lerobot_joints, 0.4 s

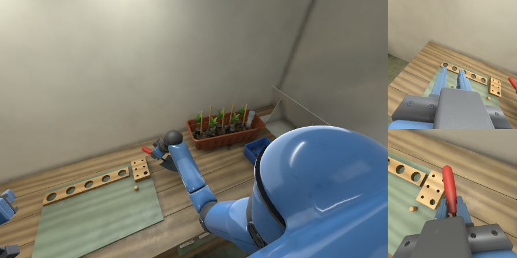R joints 8 16 101 16 -86 -25, 632 -234 128, 53 20 -82, 34 -94 -1, 22. L joints 1 18 143 1 -103 -1, 554 220 375, 85 0 -53, 0 -100 0, 26. Torso joints 673. Base. Camera 95 -52 804, 57 -46 -68, -62 -78 0
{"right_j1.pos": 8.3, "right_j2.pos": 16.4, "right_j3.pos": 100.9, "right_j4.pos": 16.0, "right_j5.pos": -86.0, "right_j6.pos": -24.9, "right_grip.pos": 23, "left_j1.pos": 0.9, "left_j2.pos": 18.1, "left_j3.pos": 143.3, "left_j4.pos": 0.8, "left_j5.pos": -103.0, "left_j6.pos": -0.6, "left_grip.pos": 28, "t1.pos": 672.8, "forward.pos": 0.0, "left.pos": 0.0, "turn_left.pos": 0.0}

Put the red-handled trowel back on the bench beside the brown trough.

{"right_j1.pos": 10.3, "right_j2.pos": 21.2, "right_j3.pos": 88.6, "right_j4.pos": 7.8, "right_j5.pos": -75.7, "right_j6.pos": -12.5, "right_grip.pos": 0, "left_j1.pos": 0.9, "left_j2.pos": 18.1, "left_j3.pos": 143.3, "left_j4.pos": 0.8, "left_j5.pos": -103.1, "left_j6.pos": -0.6, "left_grip.pos": 28, "t1.pos": 672.9, "forward.pos": 0.0, "left.pos": 0.1, "turn_left.pos": 0.0}
